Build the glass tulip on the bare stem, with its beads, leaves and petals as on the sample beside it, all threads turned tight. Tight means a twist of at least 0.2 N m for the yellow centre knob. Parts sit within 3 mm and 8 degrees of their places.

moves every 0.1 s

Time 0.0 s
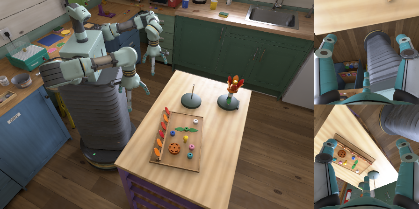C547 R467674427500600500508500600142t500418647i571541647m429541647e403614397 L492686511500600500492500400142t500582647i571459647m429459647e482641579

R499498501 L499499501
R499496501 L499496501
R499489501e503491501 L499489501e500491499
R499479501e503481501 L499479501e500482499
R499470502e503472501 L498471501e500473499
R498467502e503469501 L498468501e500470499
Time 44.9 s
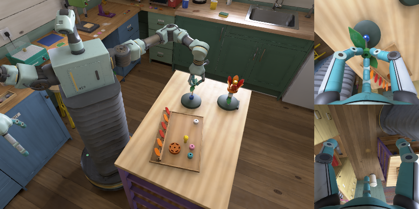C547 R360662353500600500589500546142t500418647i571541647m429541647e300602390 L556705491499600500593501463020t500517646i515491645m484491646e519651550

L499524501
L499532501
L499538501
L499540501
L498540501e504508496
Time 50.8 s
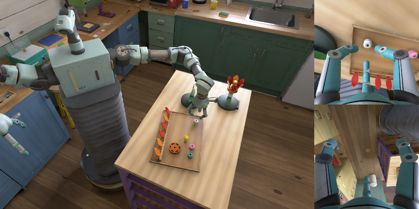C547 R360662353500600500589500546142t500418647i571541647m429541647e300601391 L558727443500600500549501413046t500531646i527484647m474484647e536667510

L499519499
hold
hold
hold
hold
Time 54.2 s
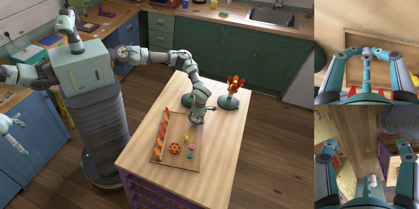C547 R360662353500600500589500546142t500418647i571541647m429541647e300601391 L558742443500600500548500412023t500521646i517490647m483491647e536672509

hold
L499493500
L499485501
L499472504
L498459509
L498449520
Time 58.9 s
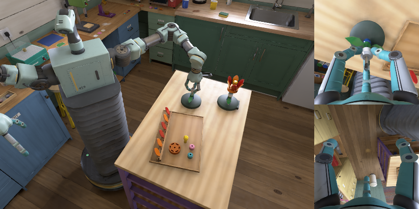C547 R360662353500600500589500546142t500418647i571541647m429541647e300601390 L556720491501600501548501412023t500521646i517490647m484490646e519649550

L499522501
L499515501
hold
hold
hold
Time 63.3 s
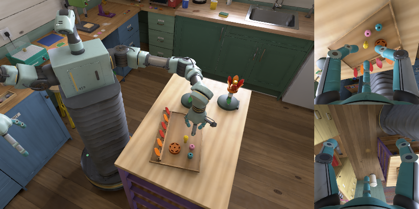C547 R360662353500600500589500546142t500418647i571541647m429541647e300602391 L544704401500600501475501403046t500531647i527484647m473485647e534659467

L494553458499512500500
L495554468499509499500
L497550479499506499500
L497543486
L498532492
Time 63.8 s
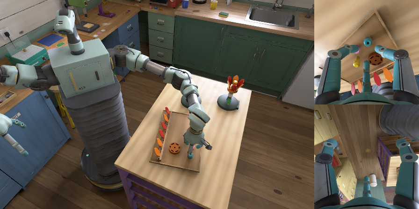C547 R360662353500600500589500546142t500418647i571541647m429541647e299602391 L542724386500600501461501408046t500531647i527484647m473485647e529669455

L498522495499501500500
L499512498
hold
hold
hold
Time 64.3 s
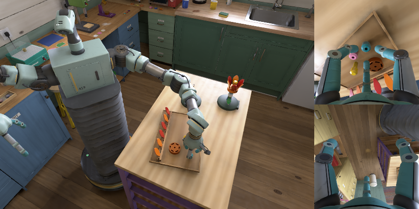C547 R360662353500600500589500546142t500418647i571541647m429541647e299602391 L542732384500600500460500408046t500531647i527484647m473485647e528673454

L500499501
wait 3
L500504501
L500510501
L500518501
L501522501e493517494
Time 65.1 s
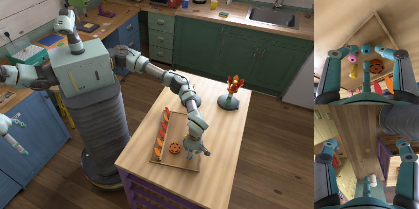C547 R360662353500600500589500546142t500418647i571541647m429541647e299602391 L542735384500600500460500408046t500531647i527484647m473485647e527674453

L500522501
L500520502
L500513502
hold
hold
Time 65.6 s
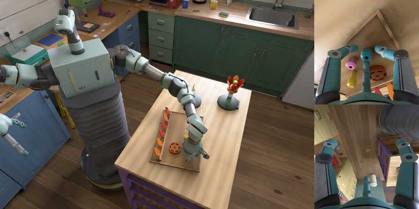C547 R360662353500600500589500546142t500418647i571541647m429541647e299601391 L542741384500600500460500408046t500531647i527484647m473485647e526679453

Lt500496500i495503500m504502500
Lt500495500m505503500
Lt500495500i495503500
Lt500495500i495503500m505503500
Lt500495500i495503500m505503500
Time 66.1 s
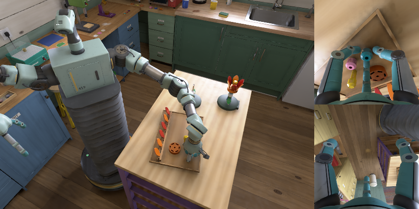C547 R360662353500600500589500546142t500418647i571541647m429541647e299601391 L542742384500600500460500408033t500525647i521488647m479488647e526679453

Lt500495500i495503500m505503500
Lt500495500i494503500m505503500
Lt500495500i494503500m505503500
Lt500497499i495503498m504502498
Lt500494497i491506495m509505495
Lt500490495i486509491m514508492
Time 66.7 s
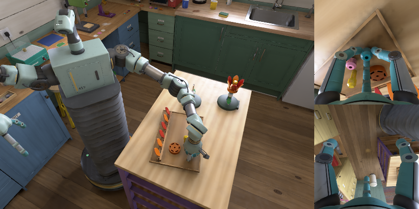C547 R360662353500600500589500546142t500418647i571541647m429541647e299601391 L542742384500600500460500408025t500521647i517490648m482490647e526679453

Lt500489494i485508491m514508492
Lt500489495i486507492
hold
Lt500490496
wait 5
L500498502
hold
hold
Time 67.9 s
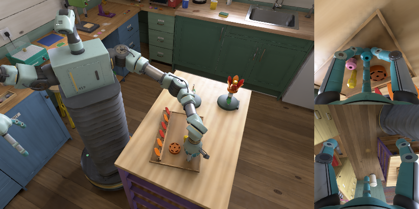C547 R360662353500600500589500546142t500418647i571541647m429541647e299601391 L542742384500600500460500408024t500520646i517491646m483490646e526679453

L500492501
L500484502
L500469506i486506493m513509493
L501456514
L502447527
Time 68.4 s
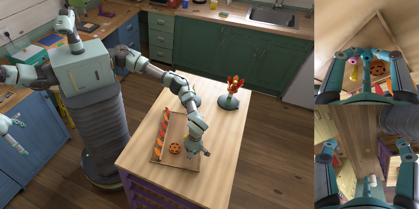C547 R360662353500600500589500546142t500418647i571541647m429541647e299601391 L543735385500600500460500408024t500520646i516491646m483491646e528675455

L504445540
L506448553
L507453562501499500500
L507459567
L508464570
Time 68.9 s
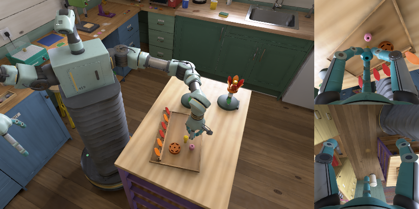C547 R360662353500600500589500546142t500418647i571541647m429541647e299601391 L545716403501600500461500408024t500521646i516491646m482491646e536665473

L508468572
L508471574500499501500
L508473575
L508475575
L508478576500499500500
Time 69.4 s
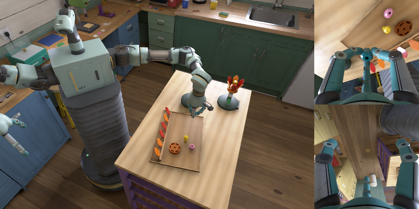C547 R360662353500600500589500546142t500418647i571541647m429541647e299601391 L549705431500600500462500408024t500520646i516491646m482491646e538658500

L508480576
L508482577501499500500
L508484577
L508486577501499500500
L508489577
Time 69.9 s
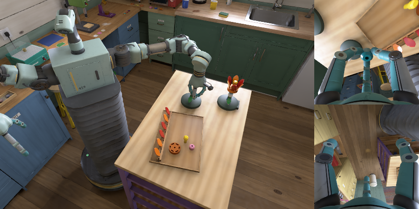C547 R360662353500600500589500546142t500418647i571541647m429541647e300601390 L553699460501600500463500407024t500520646i516491646m482491646e532655526

L508492574
L507496569500499500500m514507493
L506501559
L504505548
L503507534
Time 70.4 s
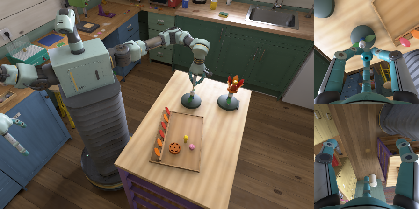C547 R360662353500600500589500546142t500418647i571541647m429541647e300601390 L556698485500600500464500407024t500520646i516491646m483490646e522652546

L502506523
L500504513
hold
hold
hold
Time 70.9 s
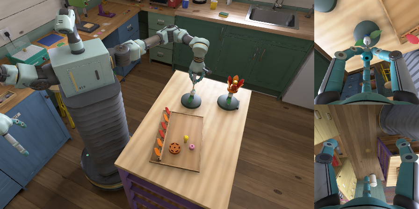C547 R360662353500600500589500546142t500418647i571541647m429541647e300601390 L556700491500600500464500407024t500520646i516491646m483490646e519652550

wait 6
L498498500
hold
hold
hold
L499501500500500501500
L499504500499500502500
L499507500
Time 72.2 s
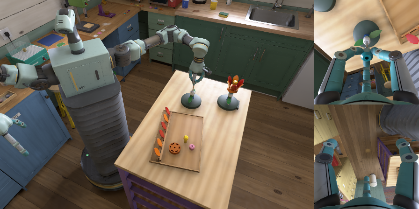C547 R360662353500600500589500546142t500418647i571541647m429541647e300601390 L556701491499600500464499407024t500520646i516491646m483490646e519652549

L498508500
L498508500
L498507501
L499505501
hold
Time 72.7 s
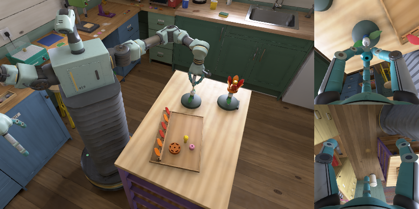C547 R360662353500600500589500546142t500418647i571541647m429541647e300601390 L556704491498600499464499407024t500520646i516491646m483490646e519653550

hold
hold
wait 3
L498503501
L498509501499500499500
L498519501e499507502
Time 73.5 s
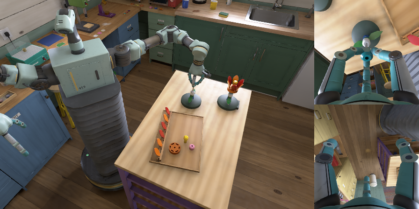C547 R360662353500600500589500546142t500418647i571541647m429541647e300601390 L556705491499600499464499407024t500520646i516491646m483490646e519653550

L499528501
L499530501
L499528501
L498521500
L498515500
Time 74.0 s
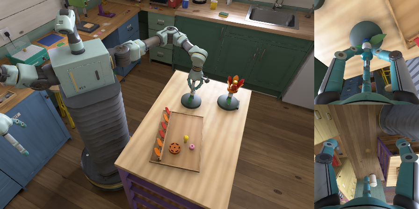C547 R360662353500600500589500546142t500418647i571541647m429541647e300602390 L556717491499600499464498407024t500520646i516491646m483490646e518655551

L498508500
hold
hold
L499499501
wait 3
Lt500492496i490504495m510506495
Lt500497499i496501499m504502499
Lt500501500i501500500m499500500
Lt500502500i502499500m498499500
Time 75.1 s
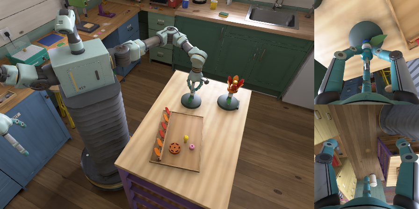C547 R360662353500600500589500546142t500418647i571541647m429541647e300602390 L556718491499600498464498407027t500522646i518490647m481489647e518655551

Lt500503500i503499500m497498500
Lt500504500i503498500m497498500
Lt500506500i506496500m495497500
Lt500504500
hold
Lt500501500
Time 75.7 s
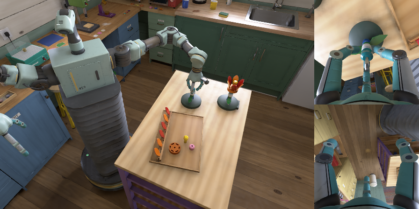C547 R360662353500600500589500546142t500418647i571541647m429541647e300602390 L556719491499600498464498407040t500528646i524486647m476486647e518655551

hold
hold
L499492500
L498484499t500504500i504498500m496498500
L496474492t500513500i511494500m489493500
L492469482t500519500i517490500m483490500
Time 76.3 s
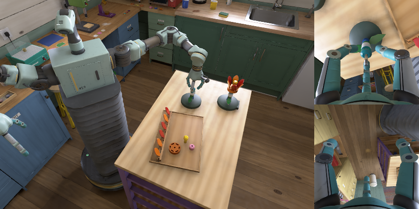C547 R360662353500600500589500546142t500418647i571541647m429541647e300602390 L556714490499600498464498407055t500536647i530483647m470483647e518655551

L485471463
L480478447501501500500
L475486434
L473492428501502500500
L472497426
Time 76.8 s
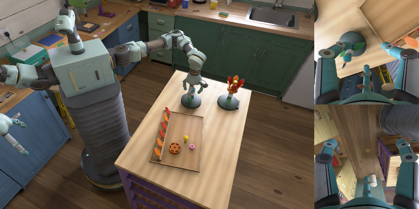C547 R360662353500600500589500546142t500418647i571541647m429541647e300602390 L548707468499600499463499407080t500548646i542476647m458476647e527655538

L471500425500502500500
Re500500499 L470503425e526504433
L471505425499502499500
L471507425
L472510426500502499500
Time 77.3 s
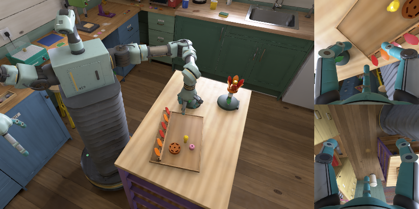C547 R360662353500600500589500546142t500418647i571541647m429541647e300602391 L539709443500600499461499408080t500548646i542476647m458476647e536656513

L472513427500502500500
L472517427500502500500
L472520428
L473524430499502500500
L475530436
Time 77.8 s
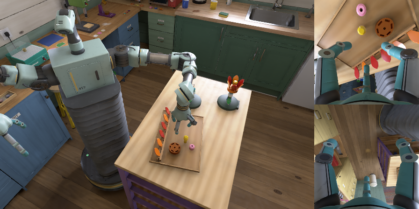C547 R360662353500600500589500546142t500418647i571541647m429541647e300602391 L527717412500600500458500409080t500548646i542476647m458476647e538660484

L478534443
L483536456500501499500
L487534468
L492528480
L495521489
